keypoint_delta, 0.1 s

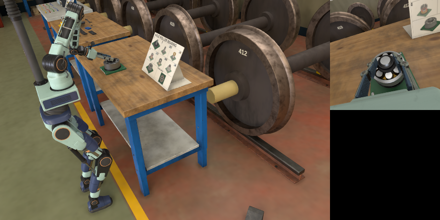R -513 782 2005, 76 50 42, 48 1 -88, 55. Base. Camera 1730, -5 55 84, 100 9 0

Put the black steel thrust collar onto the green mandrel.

R500500500505501492496500509 B500500500
